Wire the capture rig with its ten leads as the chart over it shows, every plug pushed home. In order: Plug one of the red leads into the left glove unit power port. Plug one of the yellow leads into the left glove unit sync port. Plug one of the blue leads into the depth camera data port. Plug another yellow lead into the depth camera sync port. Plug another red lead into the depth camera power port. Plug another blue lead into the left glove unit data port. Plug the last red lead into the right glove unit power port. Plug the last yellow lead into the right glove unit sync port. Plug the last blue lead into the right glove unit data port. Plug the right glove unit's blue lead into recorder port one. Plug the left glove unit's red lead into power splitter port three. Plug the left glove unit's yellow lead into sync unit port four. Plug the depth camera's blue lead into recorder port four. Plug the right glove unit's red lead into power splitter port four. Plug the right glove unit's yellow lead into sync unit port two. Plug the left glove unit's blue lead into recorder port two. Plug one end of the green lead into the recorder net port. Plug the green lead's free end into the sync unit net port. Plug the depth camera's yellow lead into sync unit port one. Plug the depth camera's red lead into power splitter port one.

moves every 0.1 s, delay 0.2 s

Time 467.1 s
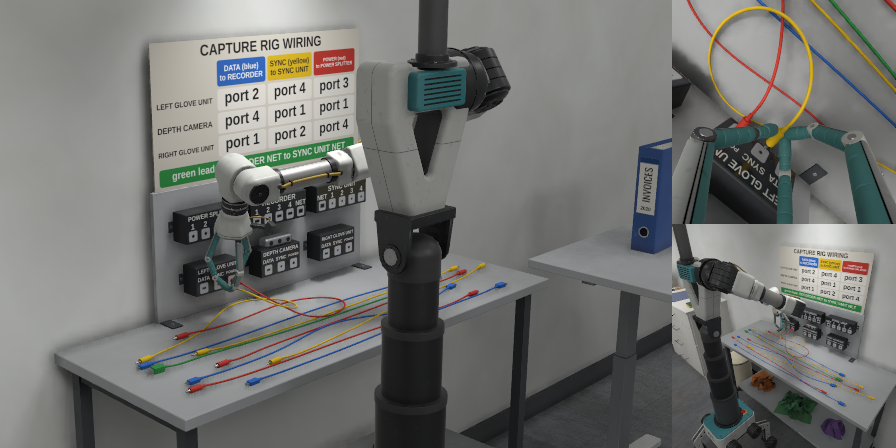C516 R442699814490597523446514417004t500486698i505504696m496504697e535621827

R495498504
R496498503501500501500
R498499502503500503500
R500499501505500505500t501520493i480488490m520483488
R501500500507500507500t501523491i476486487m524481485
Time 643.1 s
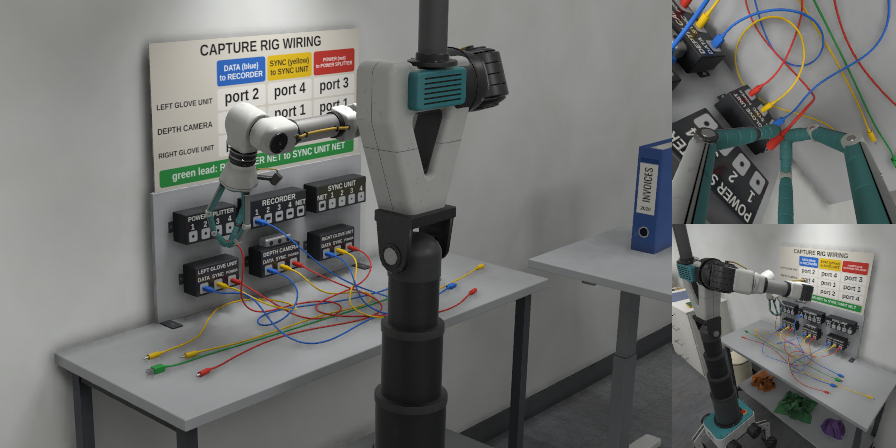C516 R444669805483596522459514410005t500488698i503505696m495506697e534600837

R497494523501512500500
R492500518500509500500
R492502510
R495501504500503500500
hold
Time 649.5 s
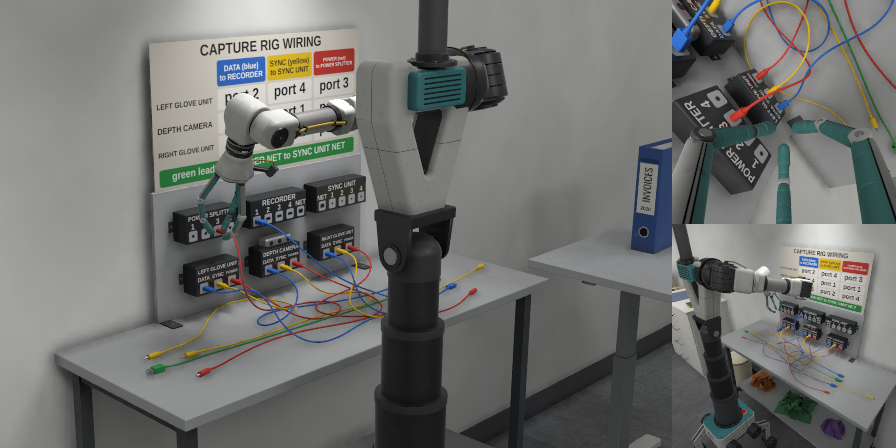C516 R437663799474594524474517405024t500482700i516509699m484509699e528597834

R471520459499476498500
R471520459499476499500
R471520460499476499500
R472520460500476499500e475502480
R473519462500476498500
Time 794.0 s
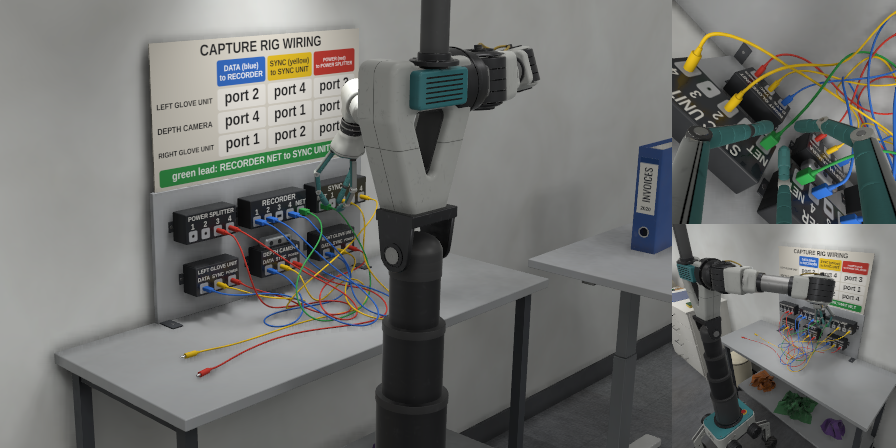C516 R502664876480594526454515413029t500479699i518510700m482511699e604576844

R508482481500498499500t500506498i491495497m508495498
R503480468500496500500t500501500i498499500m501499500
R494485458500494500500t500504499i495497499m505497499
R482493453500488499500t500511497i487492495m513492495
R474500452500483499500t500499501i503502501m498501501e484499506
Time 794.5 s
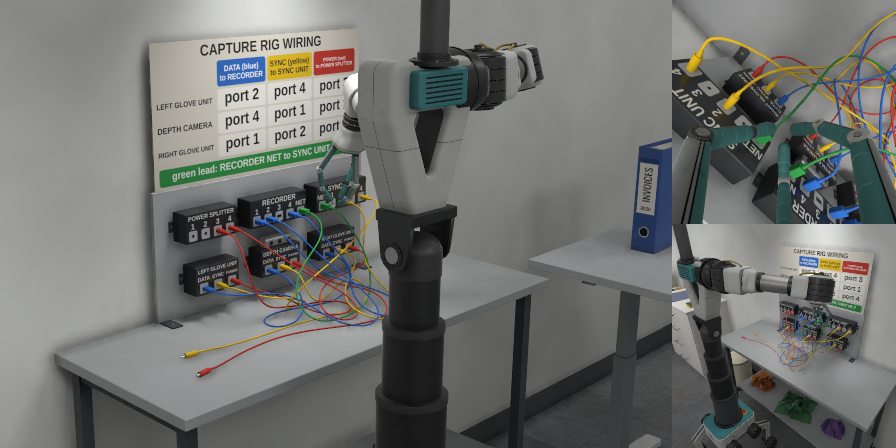C516 R503659870480595526456515411021t500482699i513508698m486508698e607574843

R467504450500481499500t500495502
R464506447500482499500
R461506445500483499500
R461507444500483499500
R460507444500483499500e455506508
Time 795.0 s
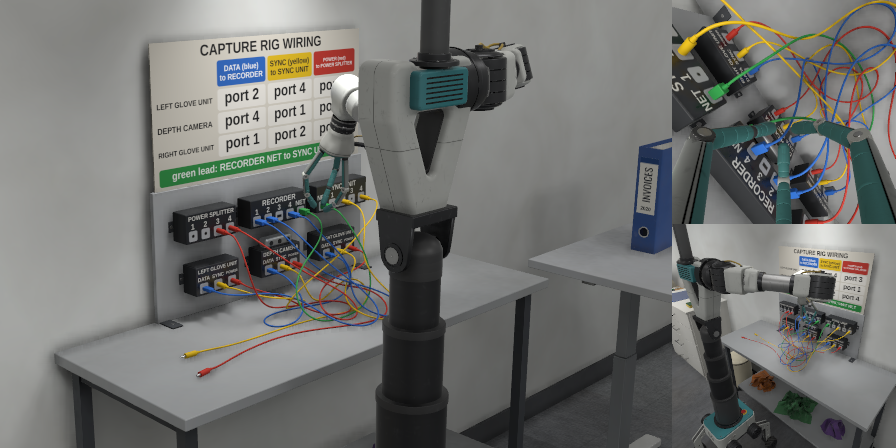C516 R491660848476595521479516404024t500482699i516509699m484509699e595575847

R461507444499483499500e453505506
R460507443499483499500e452504505
R460508444500483500500e450507502
R460507444500483500500
R461507444500483500500
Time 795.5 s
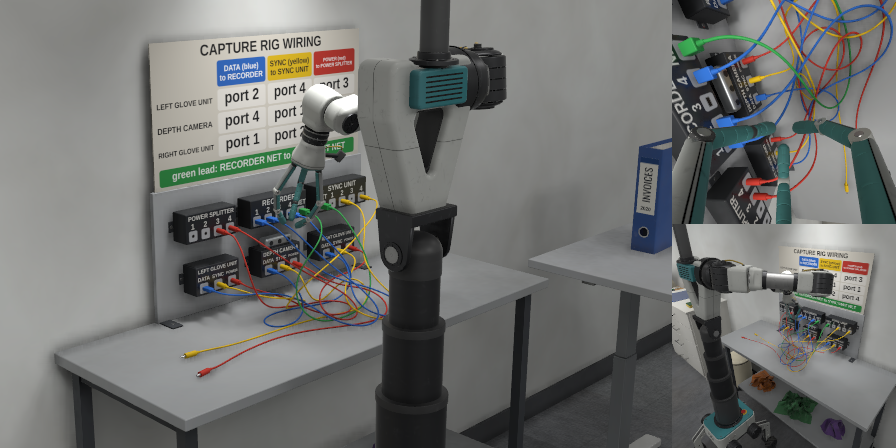C516 R474663824473595514504515401024t500482699i516509699m484509699e572578849

R461507444500483499500
R460507444500483499500
R460507444500483499500
R460507444499483500500e446505484
R460507444499483500500
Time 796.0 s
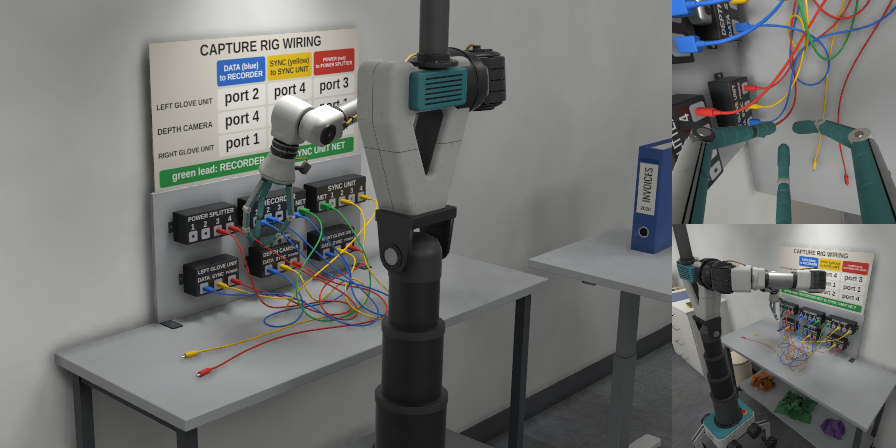C516 R458667802472596508527516405024t500482699i516509699m484509699e552581847

R461508445500483500500
R463511447500481500500
R465516450500480499500
R467526454500482499500
R469536457500485500500
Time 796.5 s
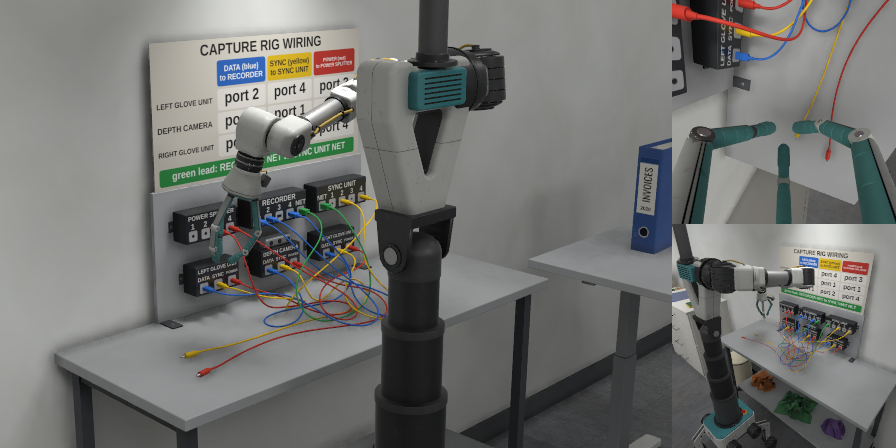C516 R440671775472596499553515417024t500482699i516509699m484509699e524584835

R473546462500487500500
R477551467500487500500
R481552473500488500500
R484548478500488501500
R488540482500490501500
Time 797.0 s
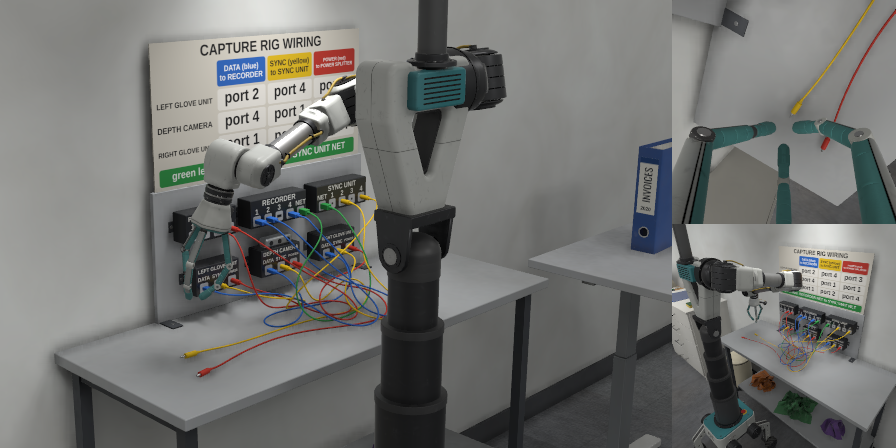C516 R428689758475597493571514431024t500482699i516509699m484509699e510596822

R491531486500492501500
R495519491e494508490
R497509495
hold
R500500499500500500500
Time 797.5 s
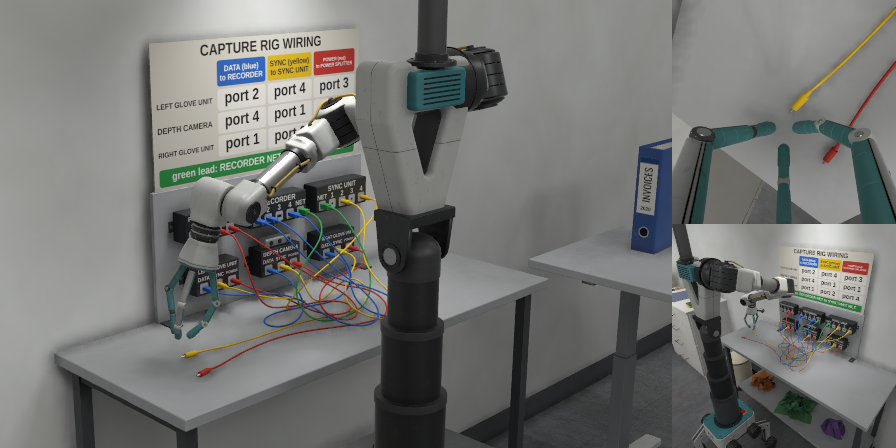C516 R423704752476596490579514440024t500482699i516509699m484509699e506602815

hold
hold
R500501499500504500500
R499503499500507500500
R499505499500510500500
R499506499500510500500
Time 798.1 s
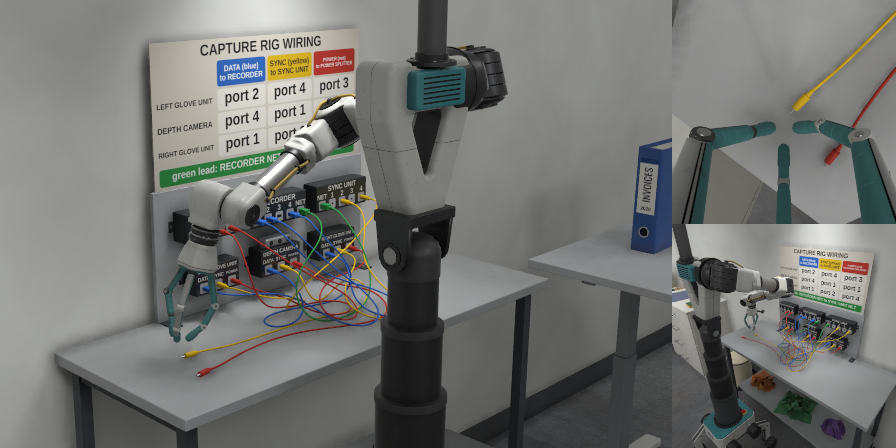C516 R423705752475596490577514438024t500482699i516509699m484509699e506603815

R500509500500507500500
R501511501500504500500
R506514505
R512514509
R517511514
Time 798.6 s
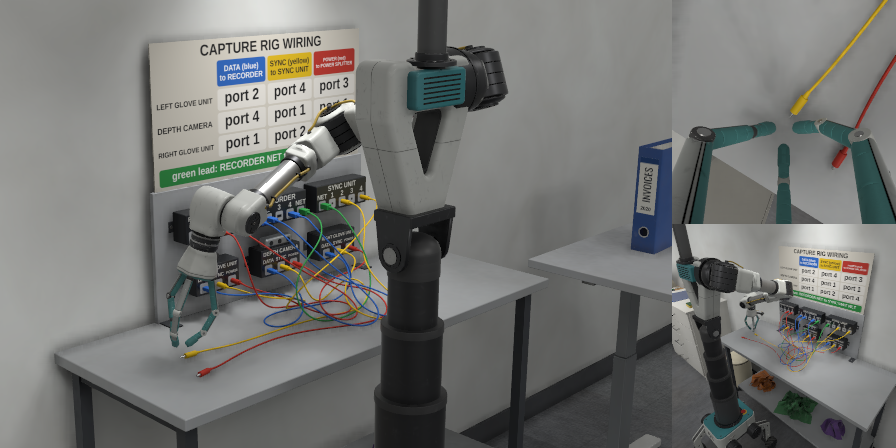C516 R423709753474596493570513430024t500482699i516509699m484509699e507607814

R518507515
R514505512
R509506507
R504510502
R502515500
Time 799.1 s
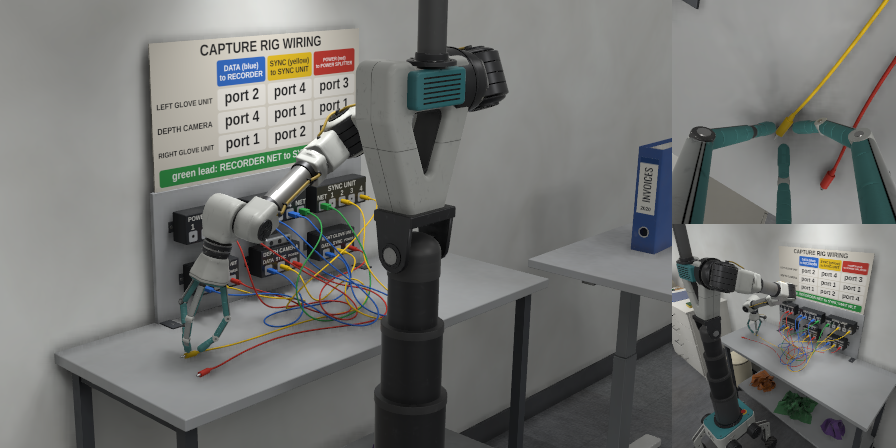C516 R429713758474596493570513430024t500482699i516509699m484509699e512608818

R500517499
R500516499
R499514499
R499511499i508504505
Ri510506507
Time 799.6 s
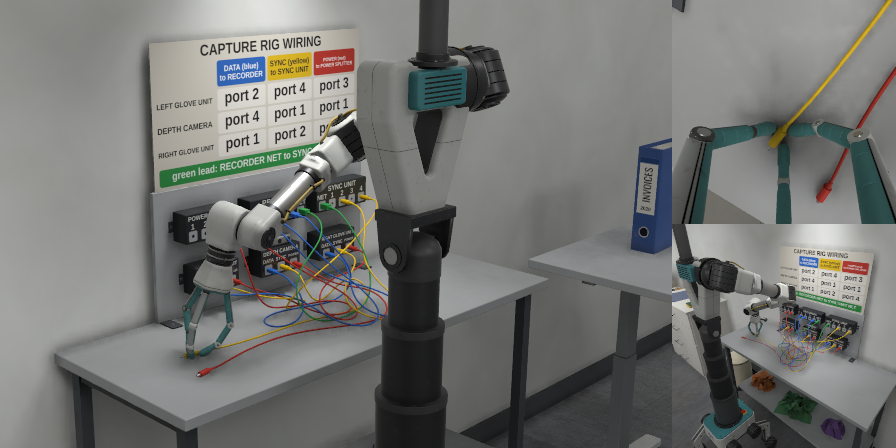C516 R430717759474596493570514430018t500482699i509505695m484509699e513611817

Ri512507507
Ri514508508
Rt500499501i516509508
Ri518510509
Rt500504501i506503506m503498501
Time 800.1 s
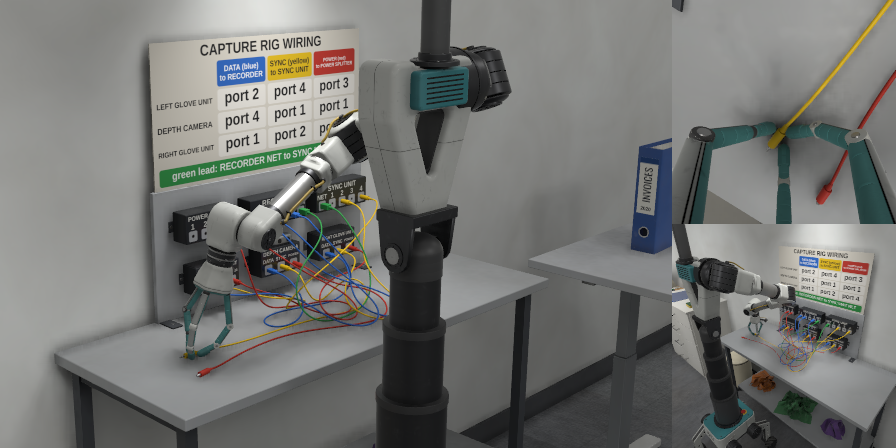C516 R430717759474596493570514430018t500482699i508505695m484509699e513611817

Rt500505500i504502505
Rt500506500i503501504m504498500
Rt500507499i502500503m505498500
Rt500501499i506503503
Rm504497500
Rm504498500
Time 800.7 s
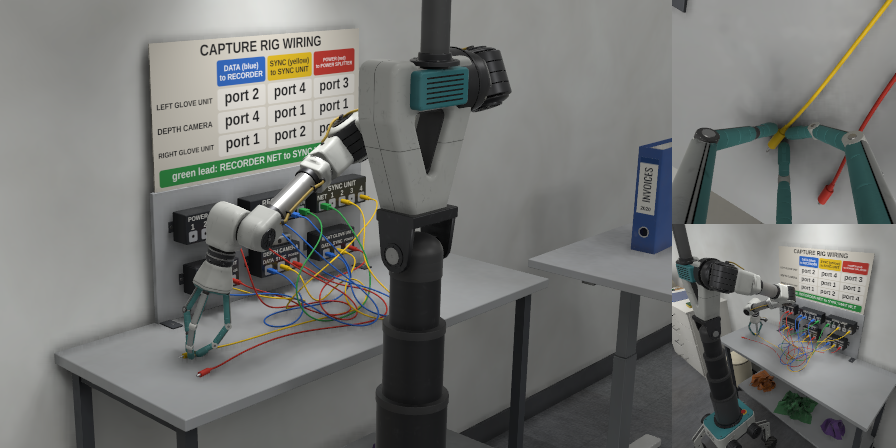C516 R429717759473596493570514430012t500485700i506504696m487507699e513611817

Rt500500501
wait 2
Rt500499500
hold
Rt500507498i499500501m507496498
Rt500519493i485492494m522489491
Rt500530487i472485486m535481482
